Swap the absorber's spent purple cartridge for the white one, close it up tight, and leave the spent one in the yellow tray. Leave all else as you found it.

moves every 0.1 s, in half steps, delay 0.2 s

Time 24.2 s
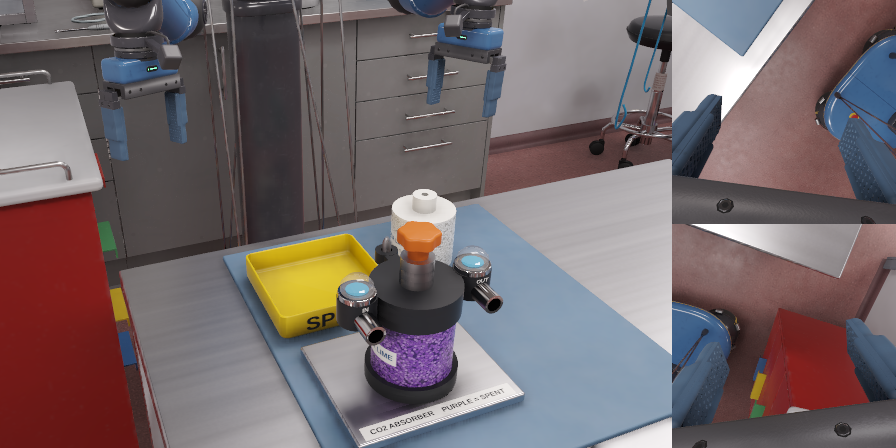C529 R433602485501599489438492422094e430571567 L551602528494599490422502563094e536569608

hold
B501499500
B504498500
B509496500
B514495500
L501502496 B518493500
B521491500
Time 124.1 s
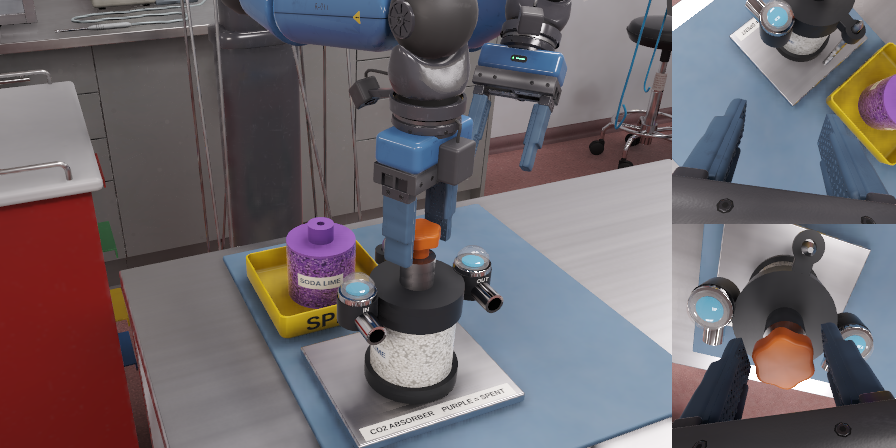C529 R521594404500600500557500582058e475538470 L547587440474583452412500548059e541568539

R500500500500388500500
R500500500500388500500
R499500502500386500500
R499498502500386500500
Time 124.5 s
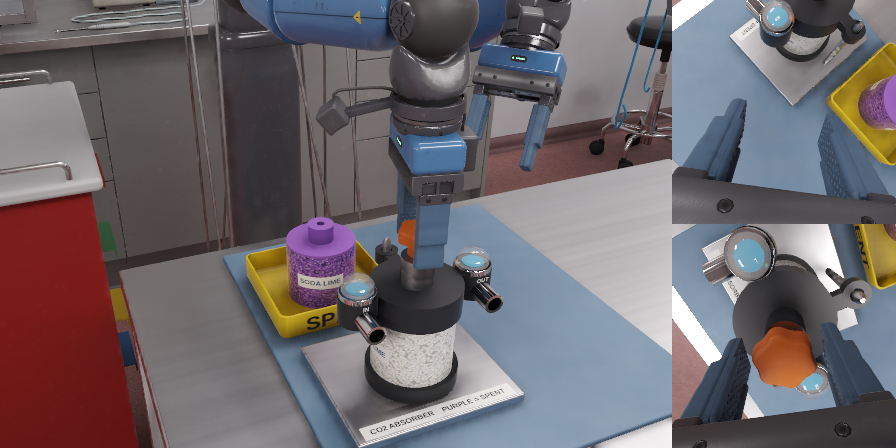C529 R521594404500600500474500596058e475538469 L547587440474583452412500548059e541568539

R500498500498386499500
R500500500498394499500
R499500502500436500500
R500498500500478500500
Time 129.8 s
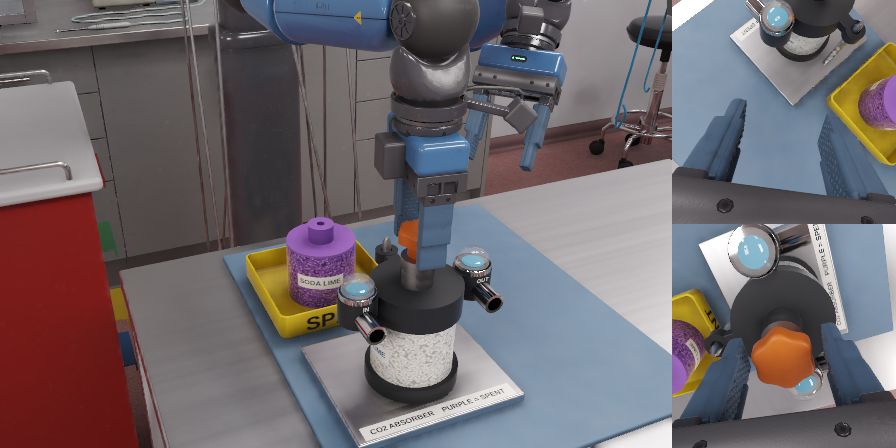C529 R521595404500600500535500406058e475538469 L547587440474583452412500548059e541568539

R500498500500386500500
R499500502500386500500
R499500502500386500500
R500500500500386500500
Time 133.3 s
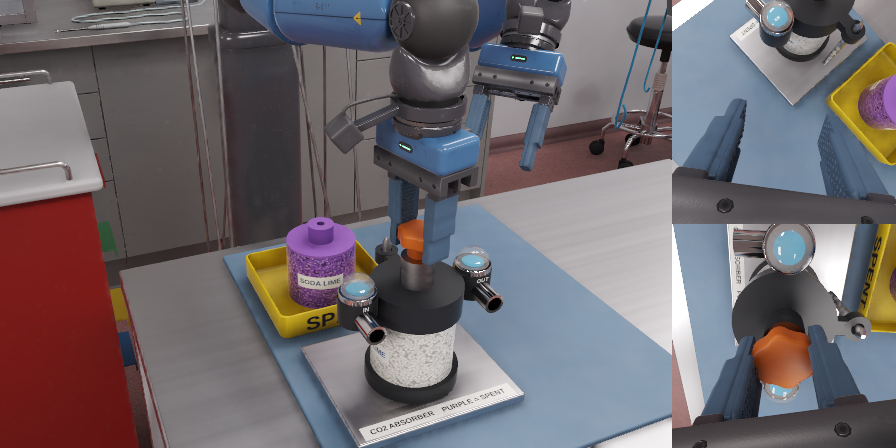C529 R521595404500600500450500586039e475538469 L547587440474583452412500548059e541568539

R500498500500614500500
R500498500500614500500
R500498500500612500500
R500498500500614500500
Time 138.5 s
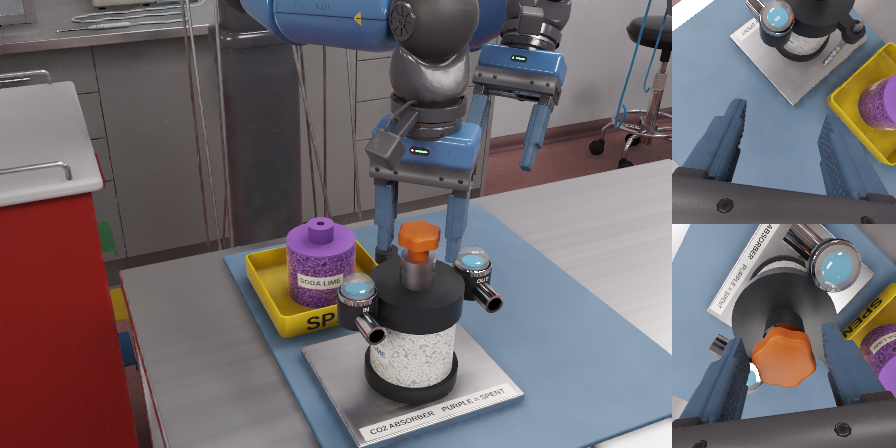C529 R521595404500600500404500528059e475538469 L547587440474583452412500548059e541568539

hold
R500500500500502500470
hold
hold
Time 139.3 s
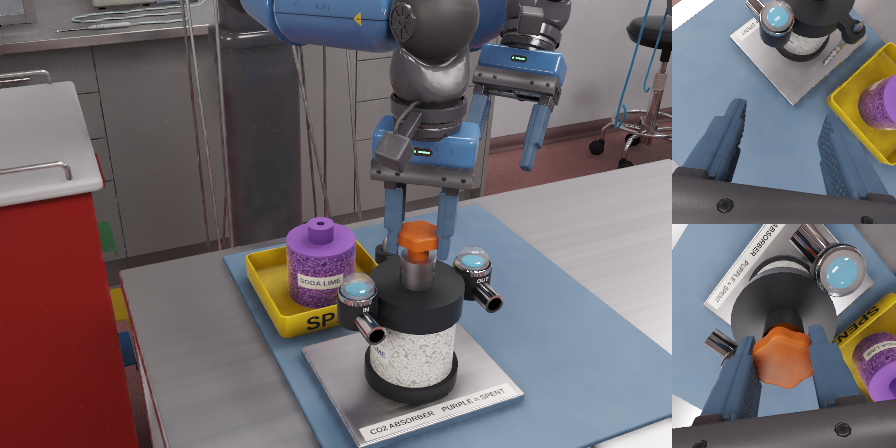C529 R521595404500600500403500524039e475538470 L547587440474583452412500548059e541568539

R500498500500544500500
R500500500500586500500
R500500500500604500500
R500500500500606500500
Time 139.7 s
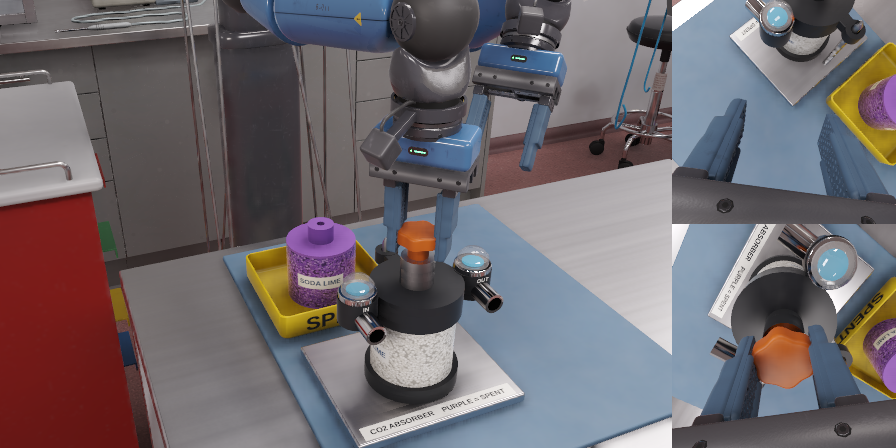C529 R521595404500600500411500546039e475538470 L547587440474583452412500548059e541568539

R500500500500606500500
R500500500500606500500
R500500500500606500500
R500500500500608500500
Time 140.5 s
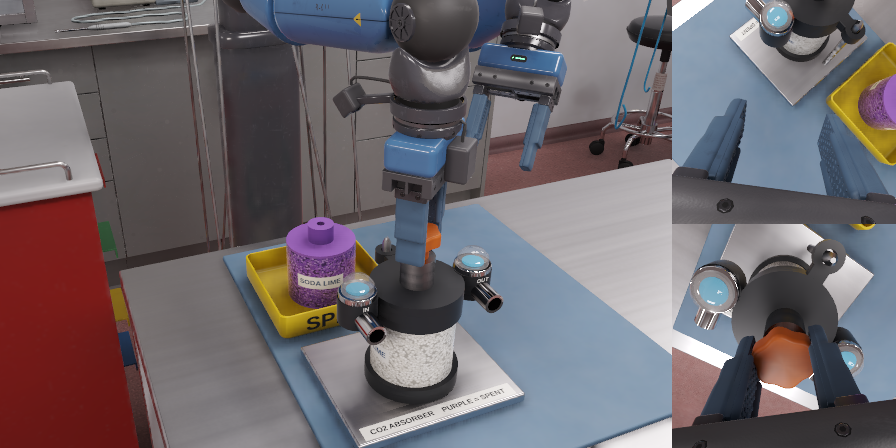C529 R521595404500600500552500585039e475538469 L547587440474583452412500548059e541568539

R500500500500606500500
R500500500500606500500
R500500500500608500500
R500500500500608500500
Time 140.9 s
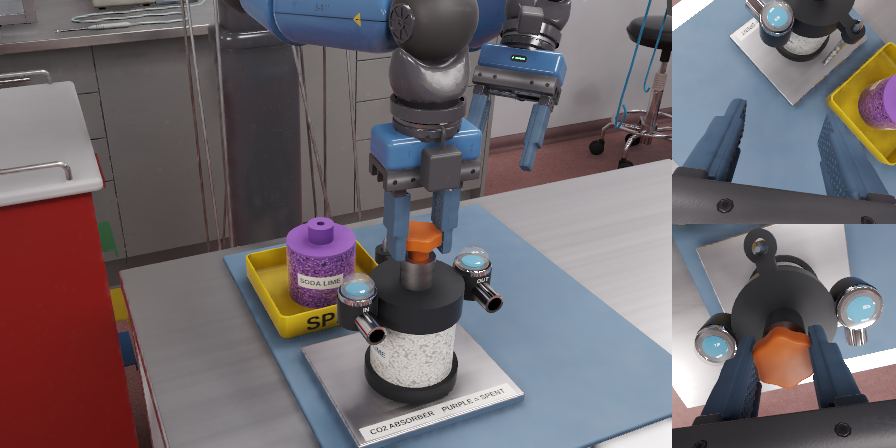C529 R521595404500600500598500521039e475538469 L547587440474583452412500548059e541568539

R500500500500606500500
R500500500500604500500
R500500500500592500500
R500500500500578500500
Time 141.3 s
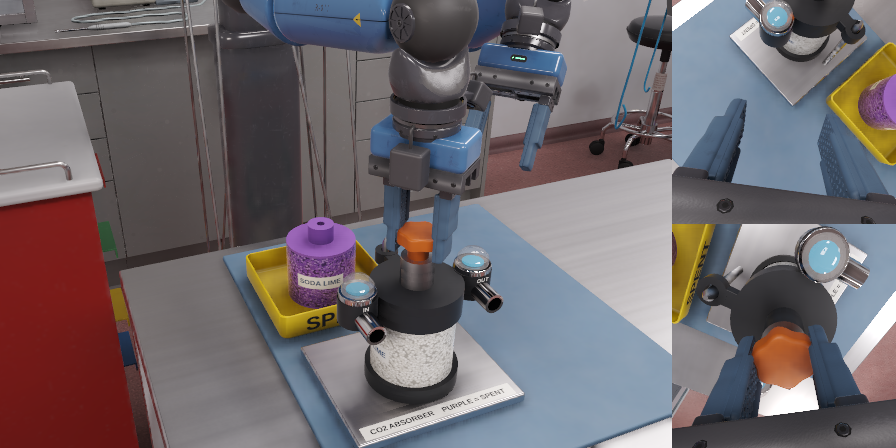C529 R521595404500600500582500443039e475538470 L547587440474583452412500548059e541568539

R500500500500566500500
R500500500500556500500
R500500500500546500500
R500500500500538500500
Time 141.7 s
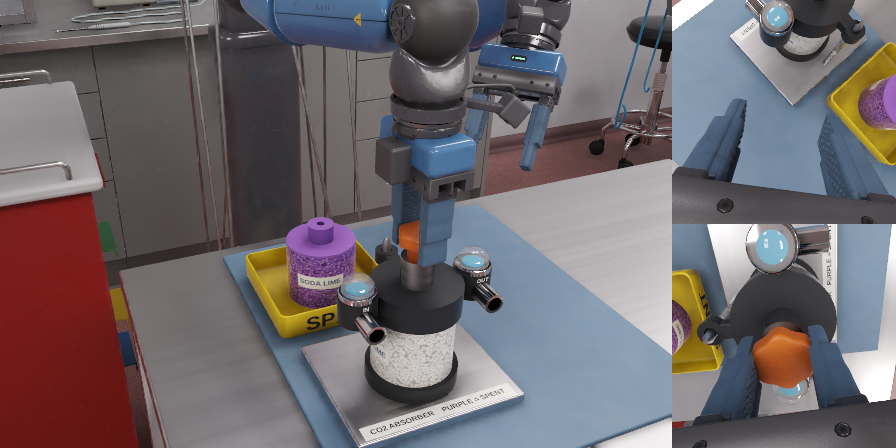C529 R521595404500600500541500409039e475538470 L547587440474583452412500548059e541568539

R500500500500526500500
hold
hold
R500500500501508498519
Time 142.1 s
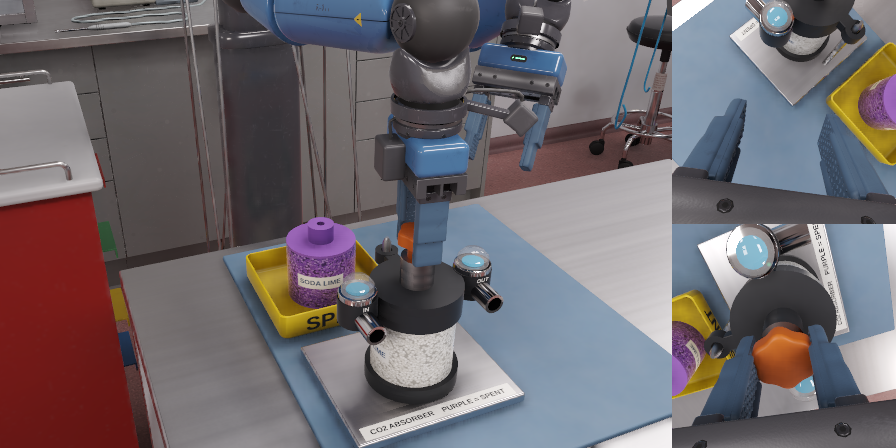C529 R521595404500600500523500403039e475538469 L547587440474583452412500548059e541568539

hold
R500498500500508500500
hold
hold
hold
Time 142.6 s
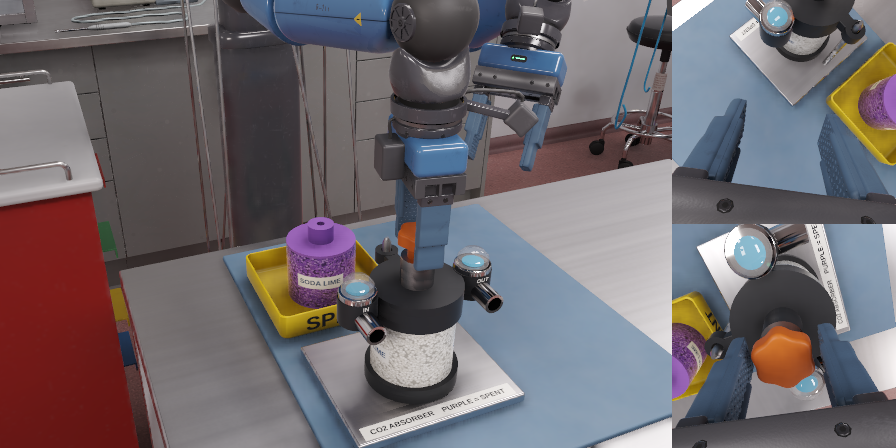C529 R521595404500600500521500402058e475538469 L547587440474583452412500548059e541568539

hold
hold
R499496502
R499480502
R498462499
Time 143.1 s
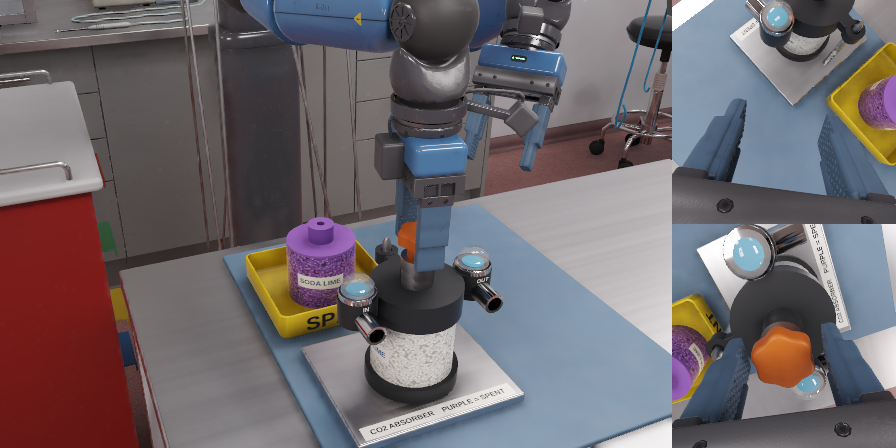C529 R521595404500600500519500402058e475538469 L547587440474583452412500548059e541568539

R492446498497500497500
R482442499491500493500
R464454496482500489500
R448466492476500483500
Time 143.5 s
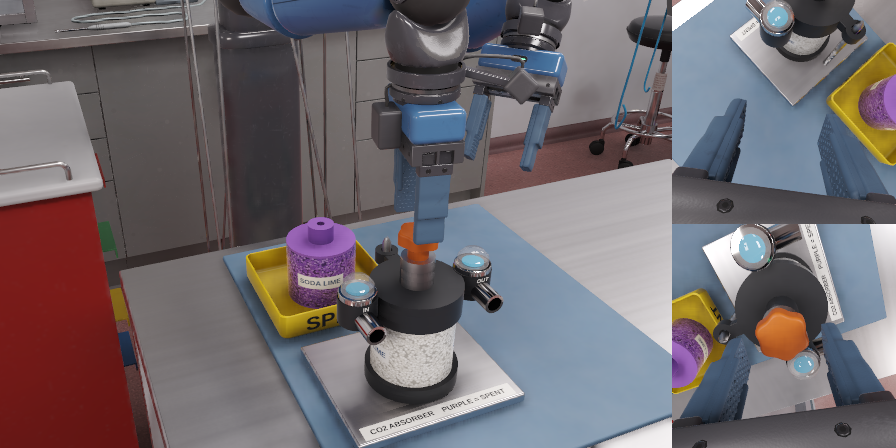C529 R520586404502600498519498402058e474539470 L547587440473583452412500548059e541568539

R440472492474500480500
R438472493474500482500
R438472493472500482500
R444472493474500482500
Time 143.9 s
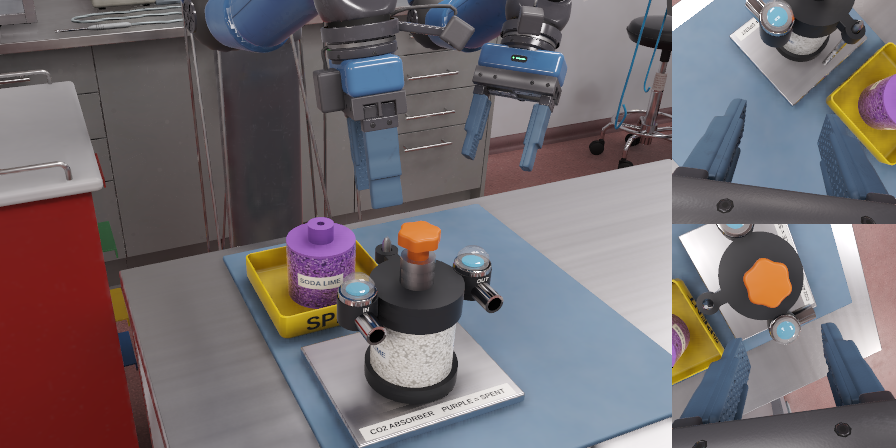C529 R508578402514597480518478404058e465551476 L547587440473583452412500548059e541568539

R456476494479500486500
R470484496486500490500
R484492498493500496500
hold
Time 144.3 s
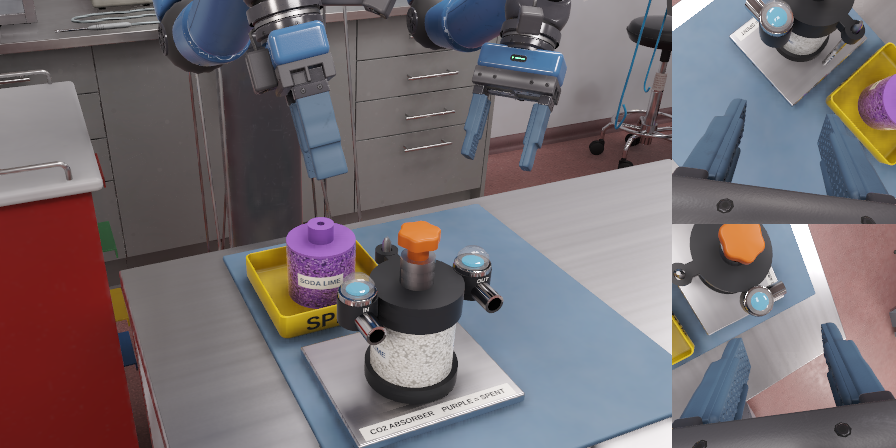C529 R497572401526589463514459410058e454560484 L547587440474583452412500548059e541568539

hold
hold
hold
hold
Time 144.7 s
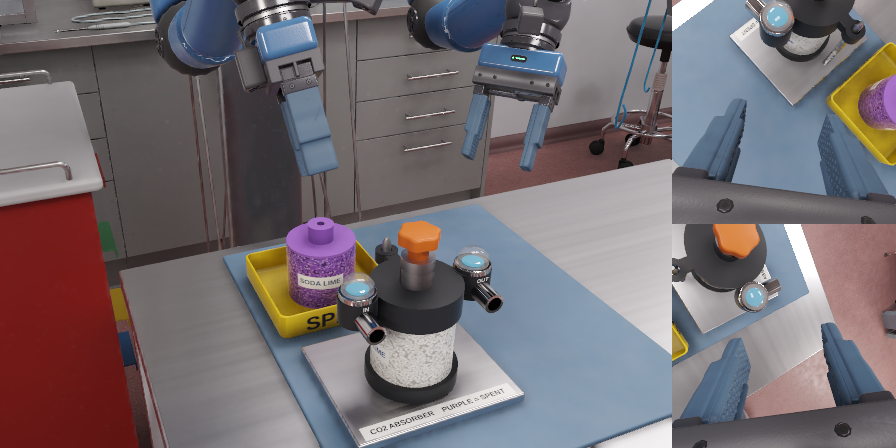C529 R496571401527588462513457411058e453562485 L547587440474583452412500548059e541568539

hold
hold
hold
hold
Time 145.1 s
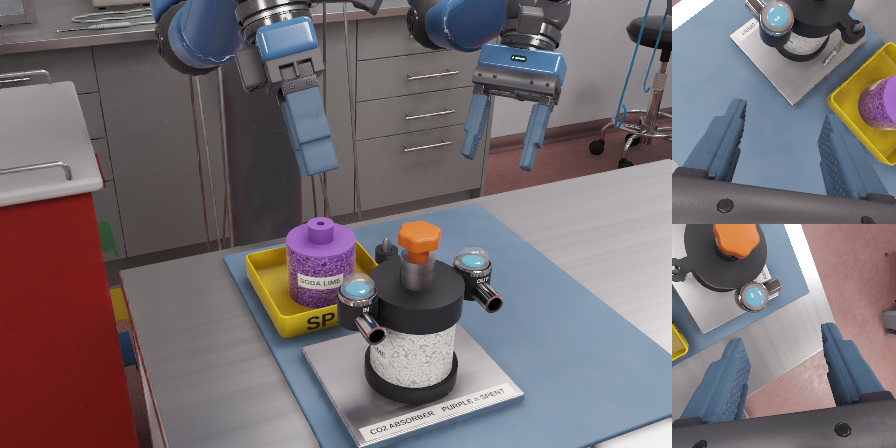C529 R496571401527588462513457411058e453562485 L547587440474583452412500548059e541568539

hold
hold
hold
hold
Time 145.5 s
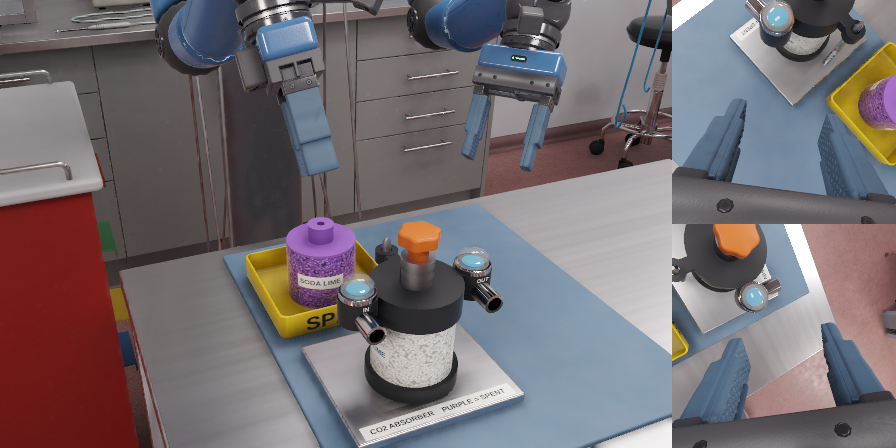C529 R496572401527588462513457411058e453562485 L547587440474583452412500548059e541568539

done
